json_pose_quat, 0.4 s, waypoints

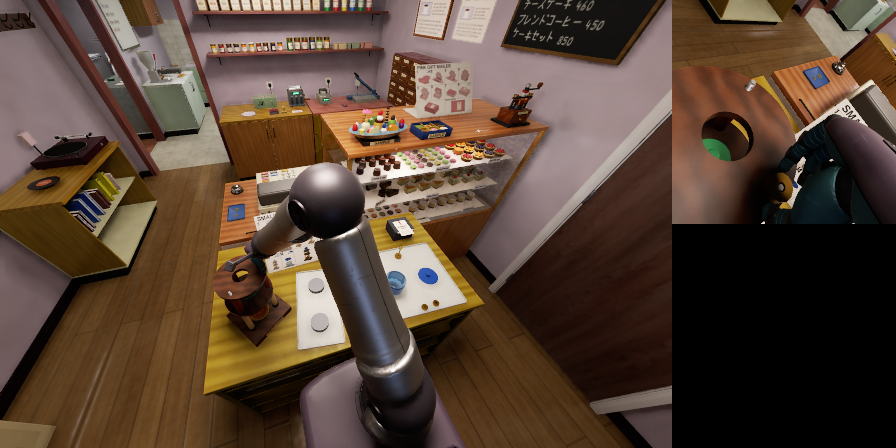R 543 246 323, -1 -1 -100, 91 42 -1, 20, tips 15 23 124, 15 71 125, 7 43 74, -10 40 65, -22 39 59. Base. Camera 21 131 979, 68 -22 -70, -30 -95 0
{"arm": {"position": [0.543, 0.246, 0.323], "rotation": [0.000, 0.538, 0.843, -0.006], "gripper": 0.020, "thumb": [0.015, 0.023, 0.124], "index": [0.015, 0.071, 0.125], "middle": [0.007, 0.043, 0.074], "ring": [-0.010, 0.040, 0.065], "little": [-0.022, 0.039, 0.059]}, "base": [0.000, 0.000, 0.000]}

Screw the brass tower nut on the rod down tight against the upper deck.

{"arm": {"position": [0.543, 0.246, 0.324], "rotation": [-0.001, 0.305, 0.952, -0.002], "thumb": [0.014, 0.023, 0.124], "middle": [0.007, 0.044, 0.073], "little": [-0.021, 0.039, 0.059]}}
